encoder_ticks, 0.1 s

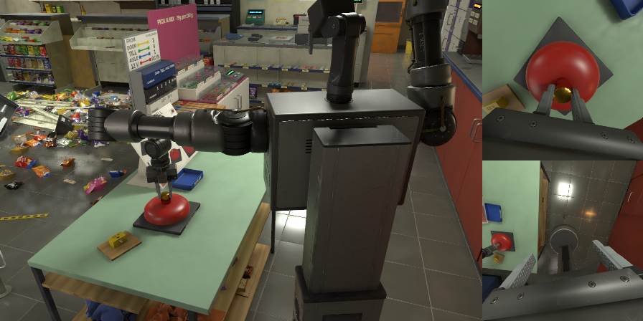R joints 167 -3 -146 86 -27 80 -173, 450 -78 1394, 0 0 -100, 0 -100 0, 110. L joints 95 78 -117 109 -69 -6 -51, 368 532 883, 0 0 -100, 16 -99 0, 31. Torso joints 776. Base. Camera -776 280 1623, 88 -4 -47, -5 -100 -2
3945,2009,392,3030,1736,2955,83,110,3130,2941,715,3290,1265,1978,1465,31,776,0,0,2048

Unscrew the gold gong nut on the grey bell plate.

3945,2009,393,3030,1736,2954,83,110,3104,2944,748,3288,1257,1978,1837,22,776,0,0,2048
